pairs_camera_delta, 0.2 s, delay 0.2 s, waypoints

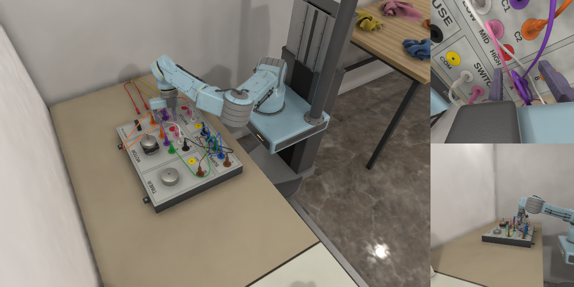R -165 -101 1225, 10 87 48, -97 19 -15, 56. Base. Camera 918, -2 -67 -74

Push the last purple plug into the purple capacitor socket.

position x=+0 y=+0 z=+0 grip=-39 | base forward=+0 left=+0 turn_left=+0.0
